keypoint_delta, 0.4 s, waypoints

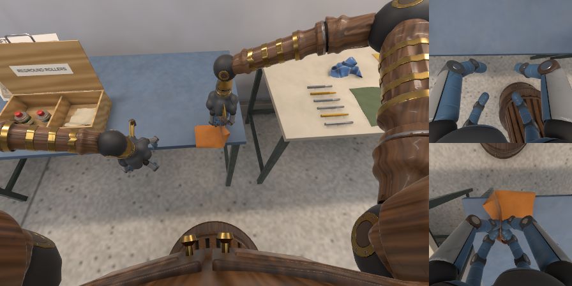R 28 675 520, -3 100 0, -74 -2 67, 3, tips 0 -12 175, 13 1 174, 2 11 173, -11 -3 173. L -305 734 375, -2 94 34, 66 -24 71, 90, tips 0 55 179, 55 0 179, 0 -55 179, -55 0 179. Base. Camera 793, 0 86 52, 100 0 0

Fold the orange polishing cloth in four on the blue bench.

R458516498530497505537501499t500514491i478498485m498480486r519503487 L501500500497501497502498504t500500500i500500500m500500500r500500500 B500500500
